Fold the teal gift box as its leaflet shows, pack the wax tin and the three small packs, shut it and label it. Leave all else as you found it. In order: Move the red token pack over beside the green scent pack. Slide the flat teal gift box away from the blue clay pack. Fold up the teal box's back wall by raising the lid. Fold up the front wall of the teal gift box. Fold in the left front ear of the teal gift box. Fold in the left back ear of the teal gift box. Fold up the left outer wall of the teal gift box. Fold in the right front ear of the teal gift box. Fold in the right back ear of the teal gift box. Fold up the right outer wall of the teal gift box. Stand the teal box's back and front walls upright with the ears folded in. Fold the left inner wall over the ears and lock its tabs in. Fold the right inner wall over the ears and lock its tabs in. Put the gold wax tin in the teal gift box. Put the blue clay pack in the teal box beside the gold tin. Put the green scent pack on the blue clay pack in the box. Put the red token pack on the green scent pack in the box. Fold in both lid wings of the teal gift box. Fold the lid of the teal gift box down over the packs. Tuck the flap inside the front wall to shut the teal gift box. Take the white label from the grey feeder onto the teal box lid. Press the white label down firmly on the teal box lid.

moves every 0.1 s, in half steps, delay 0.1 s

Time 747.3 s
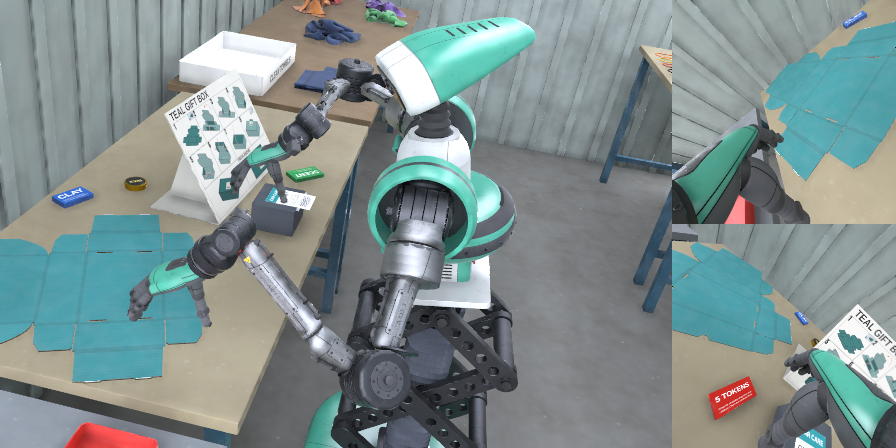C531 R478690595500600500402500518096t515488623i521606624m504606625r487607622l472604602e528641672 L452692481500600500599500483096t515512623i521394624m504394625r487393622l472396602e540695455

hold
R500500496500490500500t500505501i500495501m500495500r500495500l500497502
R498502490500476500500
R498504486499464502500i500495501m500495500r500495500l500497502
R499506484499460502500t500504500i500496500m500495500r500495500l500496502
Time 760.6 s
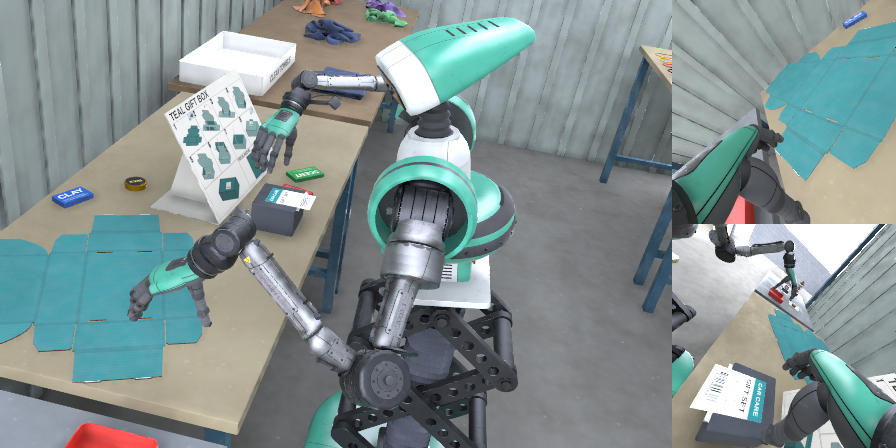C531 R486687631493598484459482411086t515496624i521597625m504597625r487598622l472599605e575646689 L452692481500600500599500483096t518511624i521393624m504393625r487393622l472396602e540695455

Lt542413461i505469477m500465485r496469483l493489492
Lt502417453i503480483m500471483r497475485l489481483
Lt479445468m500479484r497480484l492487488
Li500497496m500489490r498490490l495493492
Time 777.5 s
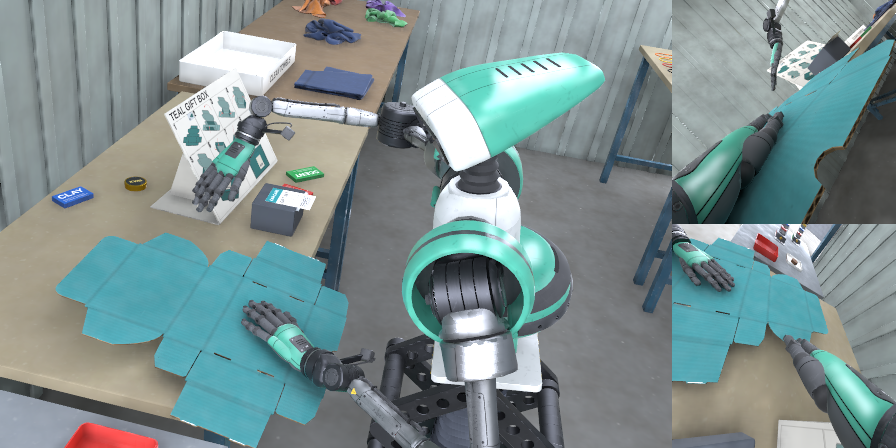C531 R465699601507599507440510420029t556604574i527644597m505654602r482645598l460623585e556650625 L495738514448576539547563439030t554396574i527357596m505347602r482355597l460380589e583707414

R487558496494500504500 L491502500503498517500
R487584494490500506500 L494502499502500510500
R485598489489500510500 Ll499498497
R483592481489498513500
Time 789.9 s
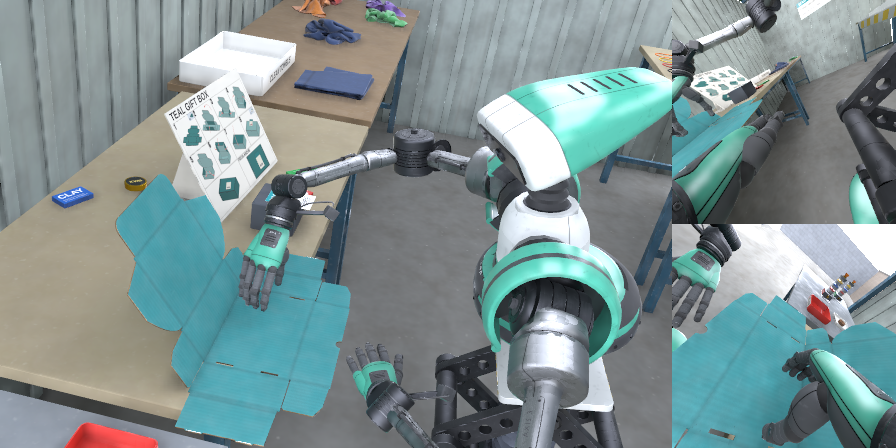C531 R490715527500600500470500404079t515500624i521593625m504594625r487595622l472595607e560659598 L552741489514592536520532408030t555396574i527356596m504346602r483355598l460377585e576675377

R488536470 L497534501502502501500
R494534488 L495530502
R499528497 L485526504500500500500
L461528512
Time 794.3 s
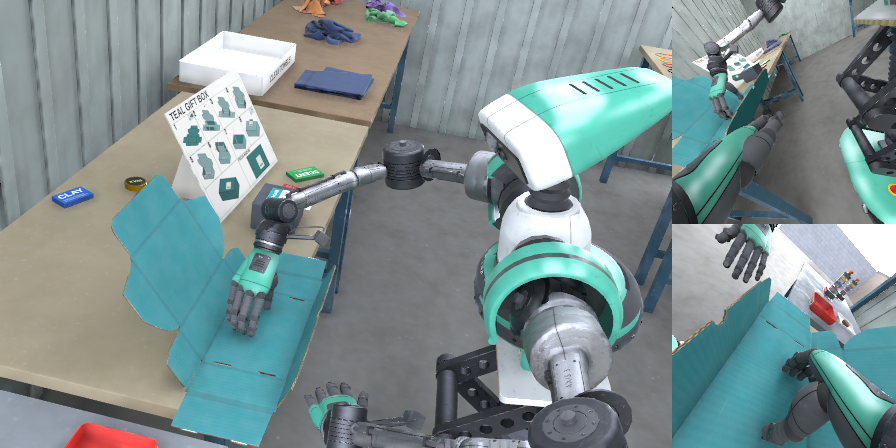C531 R487721521499600499470499405079t515500624i521593625m504594625r487595622l472595607e558661594 L531723445513598516518514403030t555396574i527356596m504346602r483355598l460378585e582637370

hold
Rm500500501 L497502501
Lr500499498
Lr500499498
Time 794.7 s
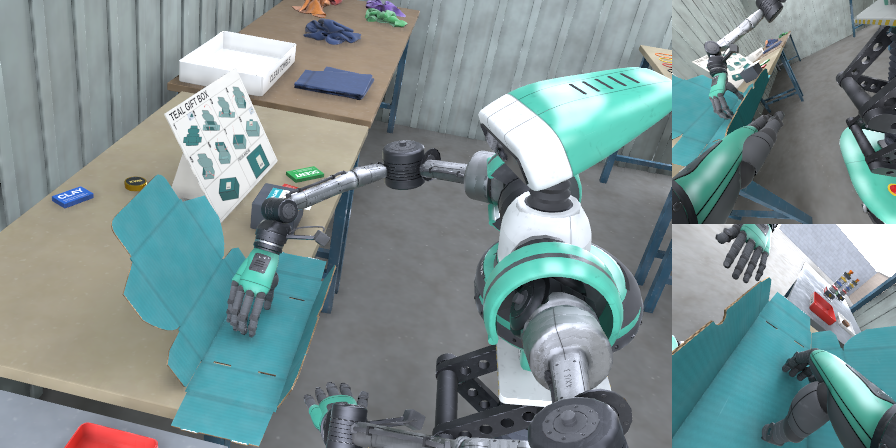C531 R487721521499600499470499405079t515499624i521593625m504594625r487595622l472595607e558661594 L531724445513598516518513403030t555396574i527356596m504346602r483356599l460378585e582638370

hold
L497500501
L476512495
L447526486
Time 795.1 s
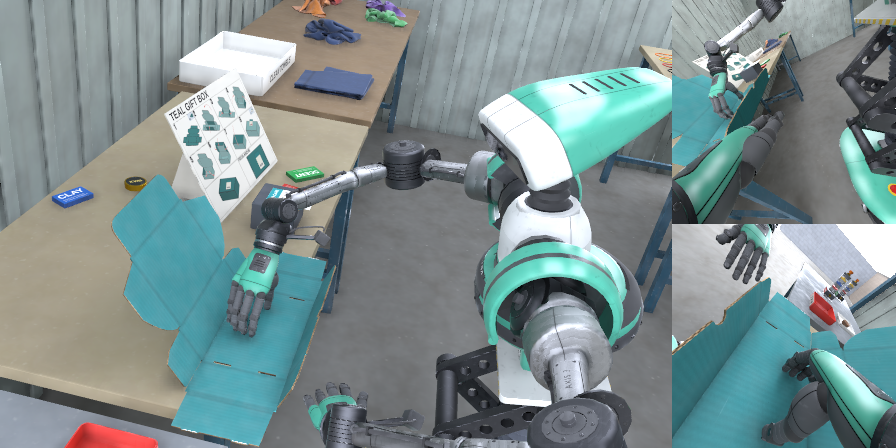C531 R487721521499600499470499405079t515499624i521593625m504594625r487595622l472595607e558662595 L530724445513598516518513402030t555396574i527356596m504346602r483358601l460378585e581638370

Rt501500500 L431516491496500498500
L429490506493498501500
L432468516487500505500
L436460518482504505500
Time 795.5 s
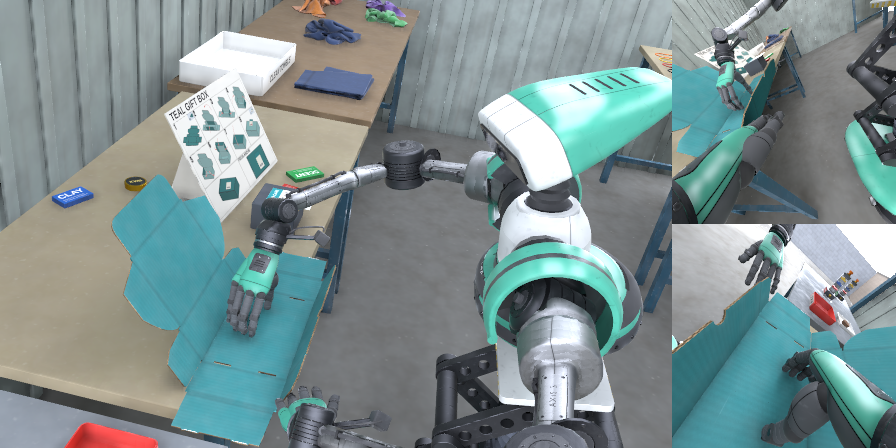C531 R487721521499600499470499405080t515499624i521593625m504593625r487595622l472595607e558662595 L517725444513598513518511402030t555396574i527356596m504346602r483358601l460378585e577649371

Rt500501501 L437462525480508508500r499497496
L440464533479512512500e445552531
L447470541480518515500r497496495
L452472548479522516500r499496495
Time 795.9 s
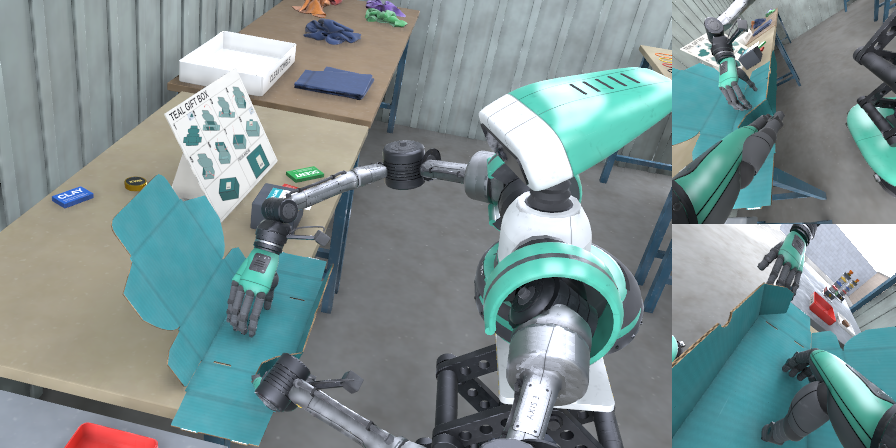C531 R487721521499600499470499405079t515499625i521593625m504593625r487595622l472595607e558661595 L504716450506600496509496401029t555396574i527356596m506349604r483358601l460378585e565662377

L462478553482526518500m498498497r500497496
Rt501502500 L471482557485530517500m498497496
Rm500501500 L480488550486532515500
Rm500502500 L487490545486532515500m500499499
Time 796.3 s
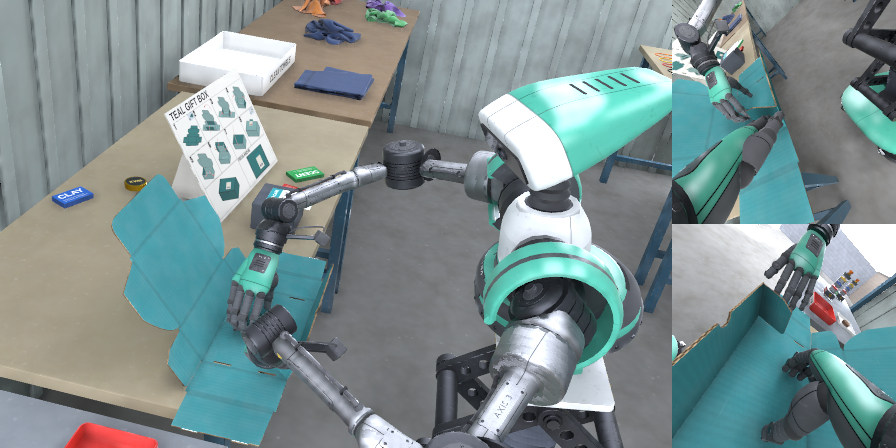C531 R487721521499600499470499405079t515499625i521593625m504593625r487595622l472595607e558661595 L497712460493599485491484402029t555396574i526358598m504346601r483358601l460378585e554669386

L498486541484530515500m500500501
L509482542483526512500
Rt501502500 L509486531487518509500i501498498
L504496511m501500500
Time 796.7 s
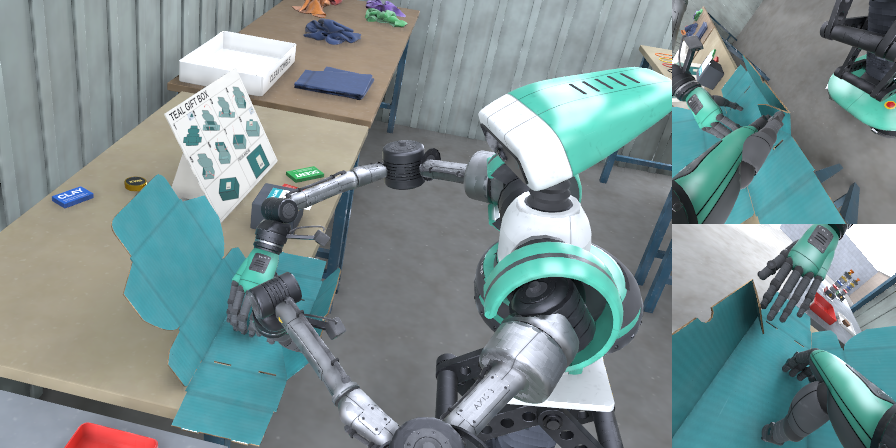C531 R487721521499600500470499405079t515499625i521593625m504594625r487595622l472595607e558661594 L497709467482596477477473406030t555396574i526357597m504346601r483358601l460378585e548671392

Rm500501501 L485502471504492495500m500499499
L463504429512478488500i502499498
L449506402513472486500i502499498
Rt500502500 L446508396513472486500i500501501m500500499
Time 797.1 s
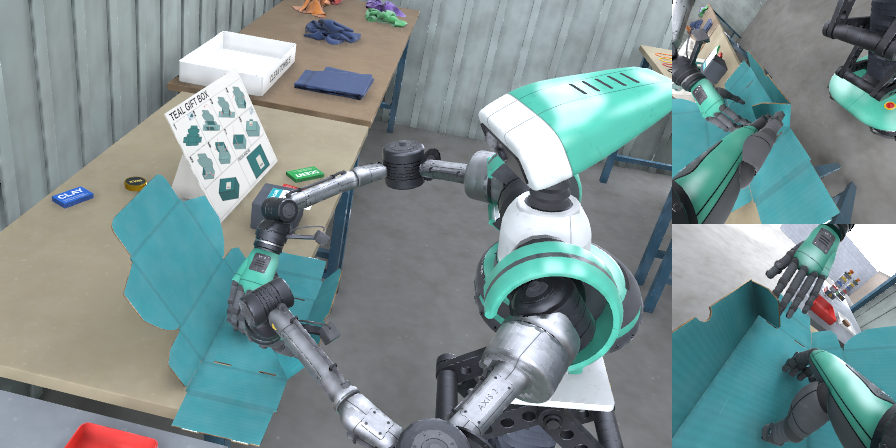C531 R487721521499600500470499405079t515499624i521593625m504594625r487595622l472595607e558661594 L492710456489597481485479403031t555396574i528355595m504345601r483358601l460378585e551669388

L444514404513472486500
L440518412514474489500
Rm500501501 L430522433512476493500m500499498e489502510
Rt501503500 L417524456509478495500m500499498e468508529
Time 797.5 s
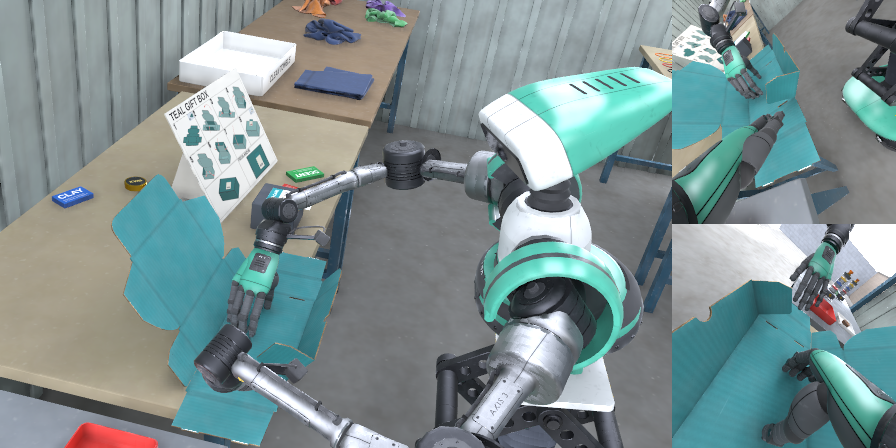C531 R487721521499600499470499405080t515499624i521593625m504594625r487595622l472595607e558662595 L482712440498599488500488401029t555396574i527356596m504348604r483358601l460378585e554668386

L403528485507480499500m500498497e448514553
Rt501503501 L394530503506482501500e438514570
L398528518505484503500m500497496
L408526529504486502500
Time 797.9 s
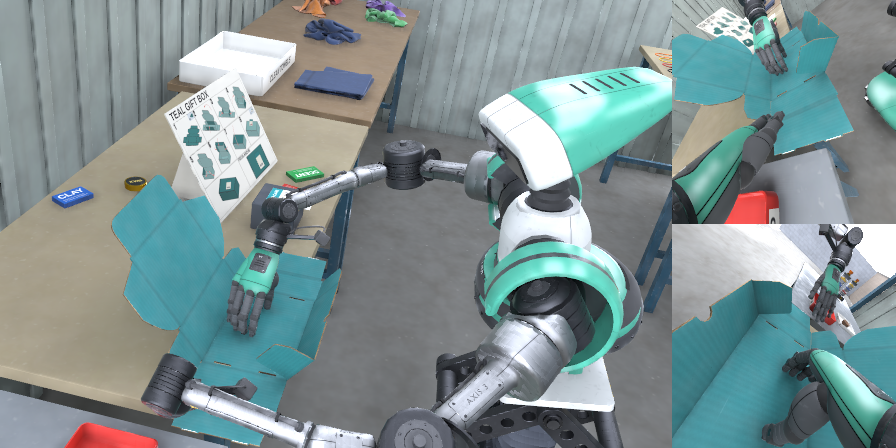C531 R487721521499600499470499405079t515499624i521593625m504594625r487595622l472595607e558661595 L463718436502600495514495401029t555396574i527356597m504349605r483358601l460378585e545670395

Rm499500502 L439522553
L472514577499500502500
L510502571496504503500
L539488548495506502500
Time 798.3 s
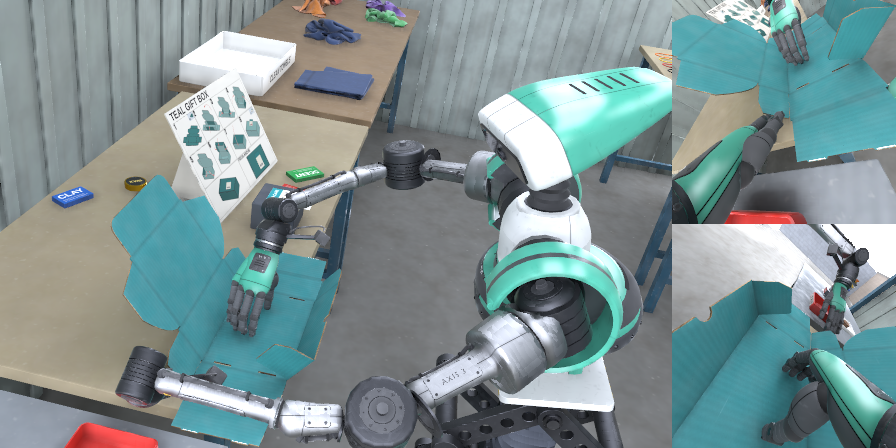C531 R487721521499600499470498404079t515500624i521593625m504594626r487595622l472595607e558662595 L454721449501600496518496402029t555396574i526357597m504349605r483358601l460378585e535671410

Rm499500500 L560480522494506499500
L567474517494506499500
L564472524494504499500
L556472540495502497500e516490472
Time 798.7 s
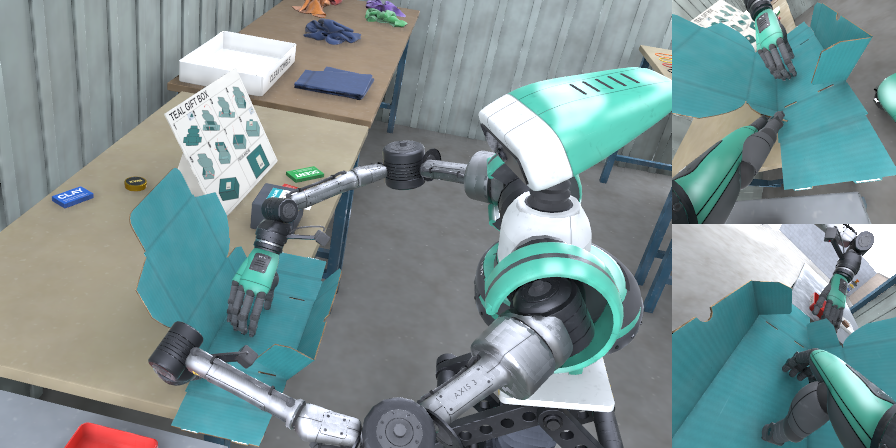C531 R487721521499600499470499404079t515499624i521593625m504594625r487595622l472595607e558662595 L465717452501600491515491401028t555396574i526357597m504349605r483358601l460378585e541673402

Rt501503500 L552480554495500497500
L549490559496496498500i502499499
Rm500500501 L540504564496490498500
L530514567496484498500m501497496
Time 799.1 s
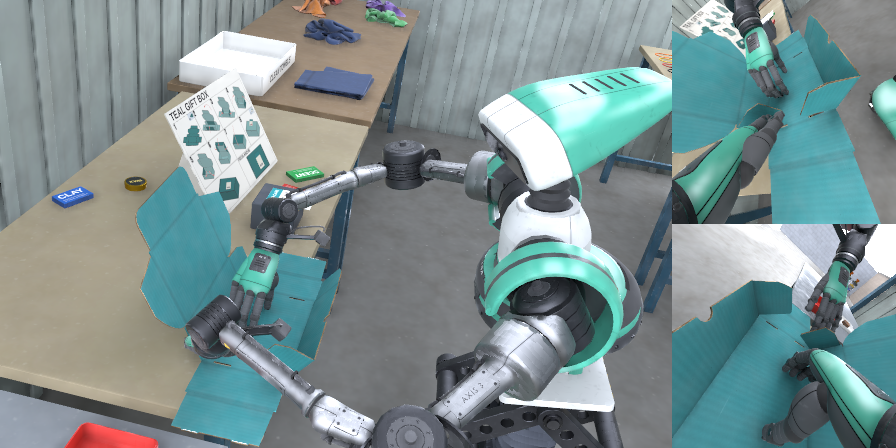C531 R487721521499600499470499404079t515500624i521593625m504594625r487595622l472595607e558662595 L476713463502599488517488402028t555396574i527356597m503350606r483358601l460378585e544672398

L516514568491478496500m502496495
L504506562487474496500m501496494
Rt501504501 L496500540488480497500r499497497
Lm500497496
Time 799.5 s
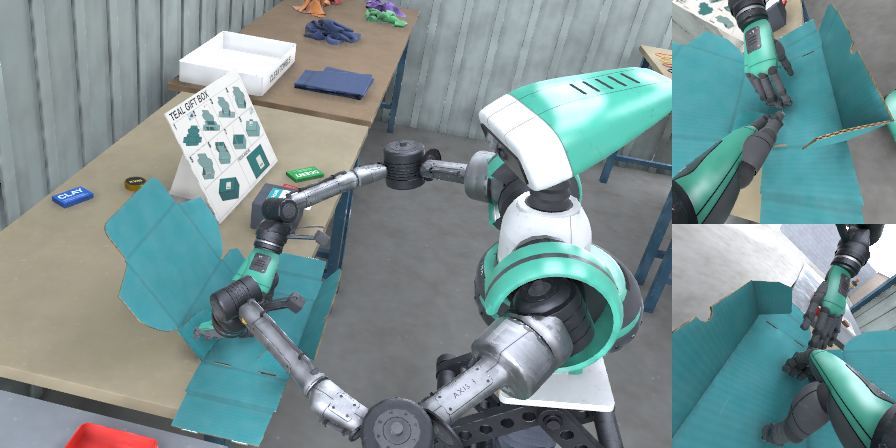C531 R487721521499600499470499405079t515500624i521593625m504594625r487595622l472595607e558662595 L479715475506598482531481407029t555396574i527356596m505349605r483358601l460378585e541674402

L507496466503504495500r499497496
L518490420508512493500r500497496
L523492391512518493500r500499498
Rm500499500 L522500389515520496500r501500500
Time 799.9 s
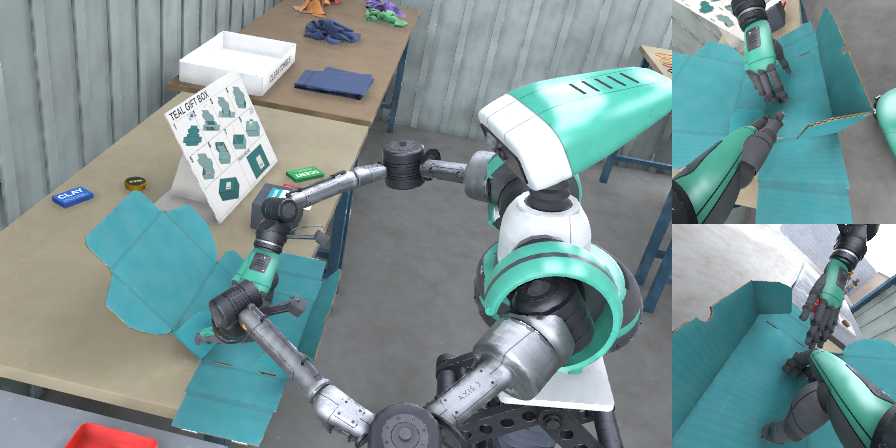C531 R487721521499600499470499405079t515500624i521593625m504595625r487595622l472595607e558661595 L482714467509598484528482406029t555396574i527356596m505349606r482354597l460378585e543673399

L516512392520522501500r500501501
Rt501503500 L511522399523522507500
Rt501503501 L520532412526522510500e561480447
Rm500499501 L536536424527522508500
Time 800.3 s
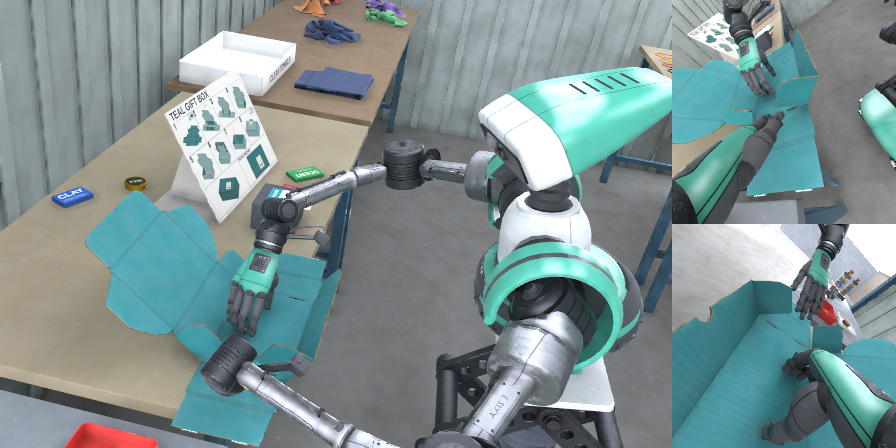C531 R487721521499600500470499405079t515500624i521593625m504594625r487595622l472595607e558661594 L485717446504600497513497401029t555396574i527356596m505349606r482355597l460378585e555670386

L561538443526522506500
Rm500499501 L582540459528522502500
L599540470527524500500
L602540473525522499500
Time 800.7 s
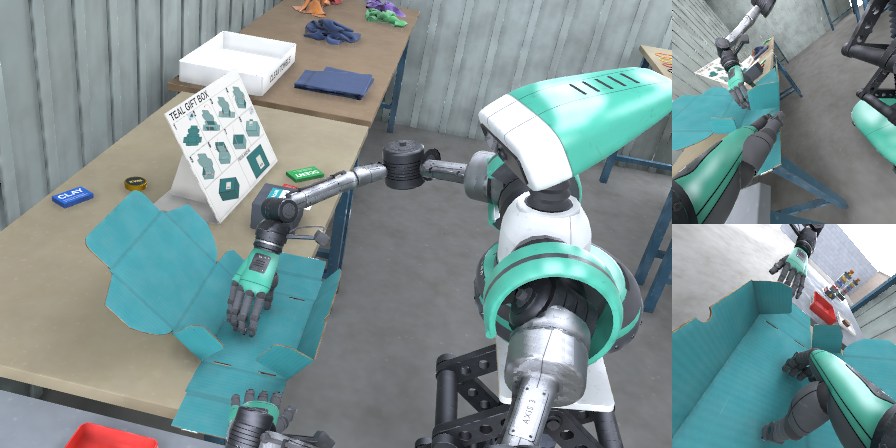C531 R487721521499600500470499405079t515500625i521593625m504594625r487595622l472595607e558661594 L499724436501599516497516401029t555396574i527356596m505349606r482355597l460378585e568664376

Rt501503500 L570528483519516498500
L530514492
hold
Rt501503500
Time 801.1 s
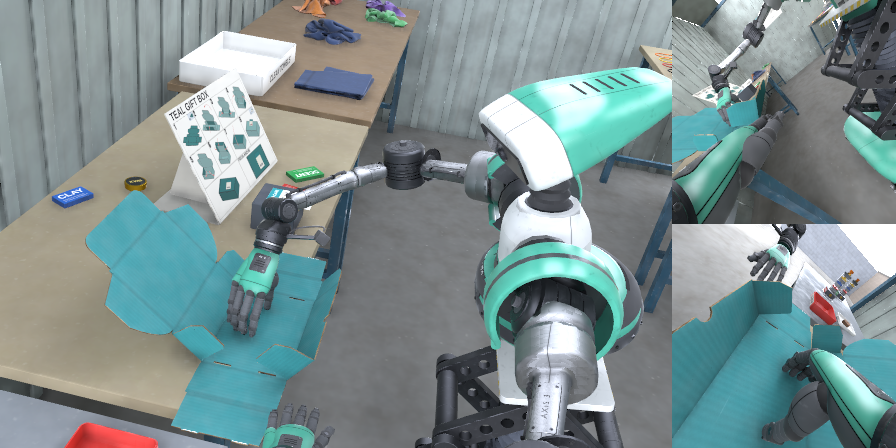C531 R487721521499600499470499405079t515500625i521593625m504594625r487595622l472595607e558661595 L511729433503596526488526404029t555396574i527356596m505349606r482355597l460378585e575657372

Rm500498501 L499504502
L508536506505500498500
L517578510514498498500
L512596517519494498500
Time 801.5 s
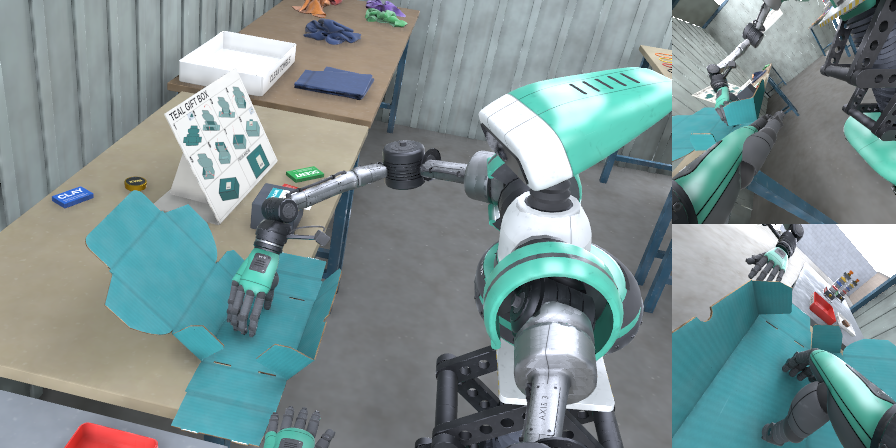C531 R487721521499600499470499405079t515500624i521593625m504594625r487595622l472595607e558662595 L512733434504596529488529405029t555396574i527356596m505349606r482355597l460378585e575659373

L494586522519488498500e491566523
L464552534513482500500
L437518543509476504500
L441476531504478515500
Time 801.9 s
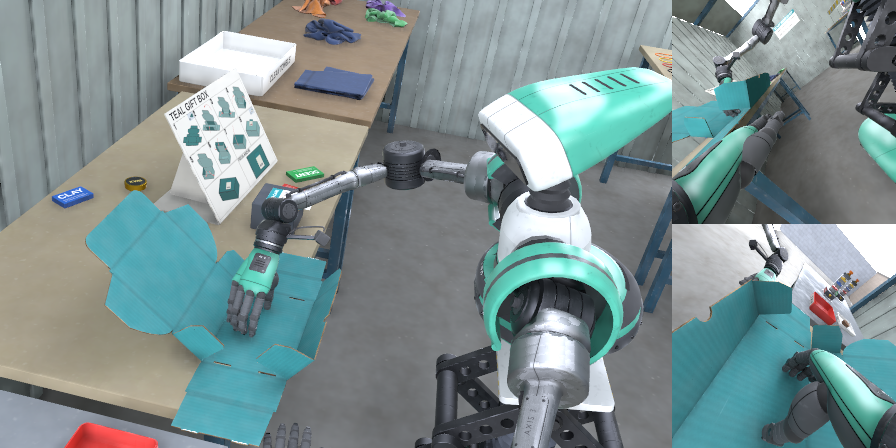C531 R487721521499600499470499405079t515499624i521593625m504594625r487595622l472595607e558662595 L507747441500591541499541409029t555396574i527356597m505349606r482355597l460378585e573674378

L459446511500486524500
L471432501495492524500
L466434506493494514500
L463438518491496500500
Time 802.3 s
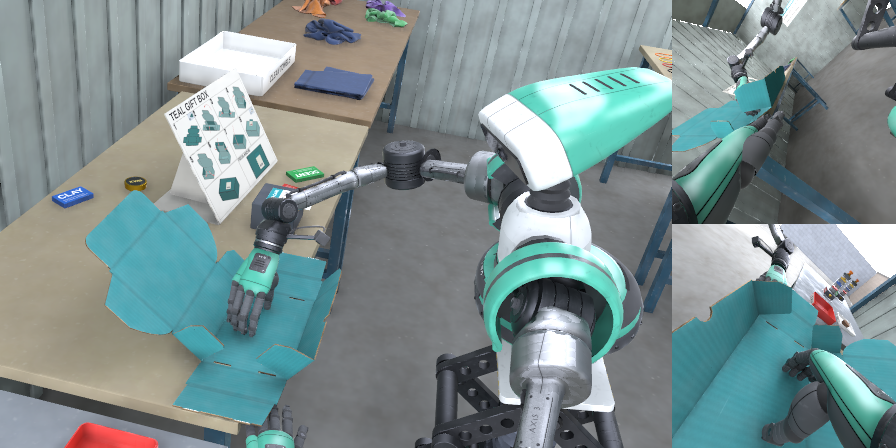C531 R487721521499600499470499405079t515499624i521593625m504594625r487595622l472595607e558662595 L500737442485591538501539408029t555396574i527356596m505349606r483356598l460378585e574669376

L466438530489498486500
L482438542486500478500
L497440547482502478500i499499498
L496448554479506483500
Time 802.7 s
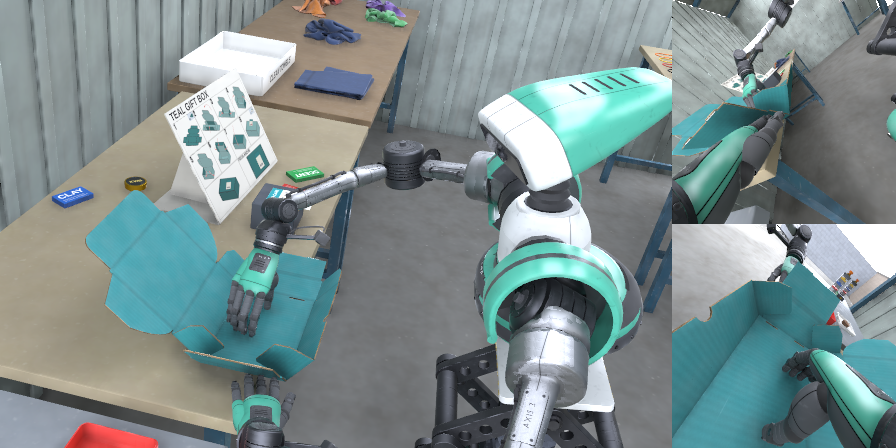C531 R487721521499600499470499405079t515499624i521593625m504594625r487595622l472595607e558662595 L495725448493595530505530405027t555396574i528357598m505351607r482355597l460378585e570667376

Rt501504501 L486456553477510491500i499499498m499495493
Rm501498500 L475464510482508496500i499500500m498494492
Rt501504501 L471470449489500499500m498494491
L470472406494496499500i500500501m499494491e510468485
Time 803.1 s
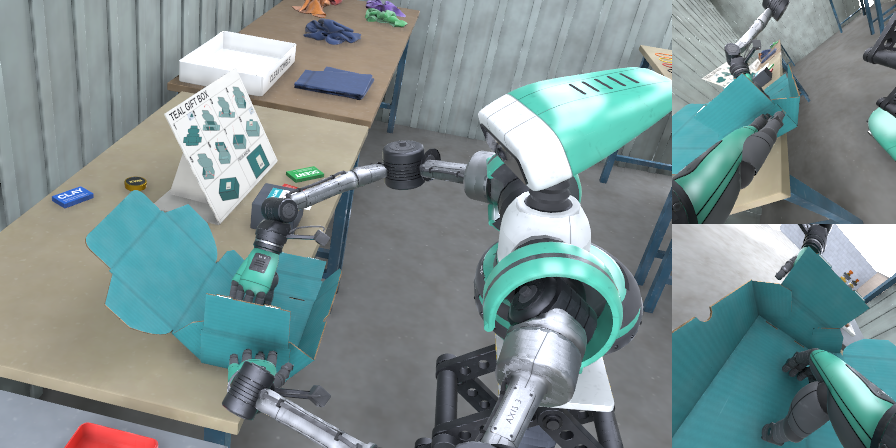C531 R487721521499600499470499405079t515500624i521593625m504594625r487595622l472595607e558662595 L493716453500599517501517401028t555396574i526356596m504350606r482355597l460378585e562668381

L472472396494498499500m499495491e510468485
L475452408492500498500m500496493
Rm500498501 L479432428489502499500m501498496
L482406458487502498500m501501502
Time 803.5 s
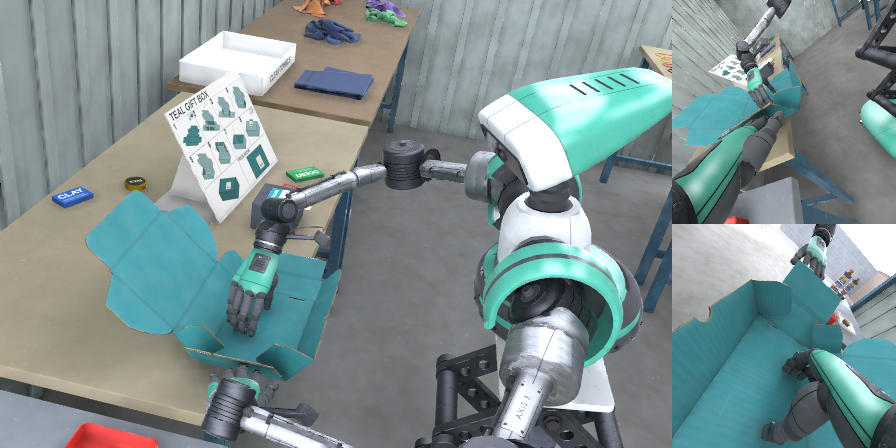C531 R487721521499600500470499405079t515499625i521593625m504594625r487595622l472595607e558661594 L487706432500599511503511401031t555396574i526356597m504345599r482355597l460378585e563661378

L484396483487504500500m501501502
Rt500504500 L484388501485504499500m500502503
L483388507485504499500
L486422506
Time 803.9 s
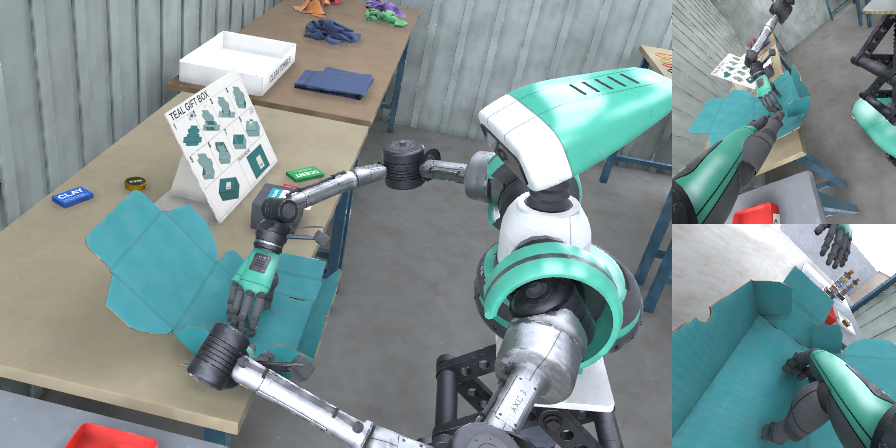C531 R487721521499600500470499405079t515500624i521593625m504594625r487595622l472595607e558662595 L485687429500600503500503400030t555396574i526356597m504346601r482355597l460378585e559659380

L492466503
Rm500497501 L497498501498500499500
hold
hold
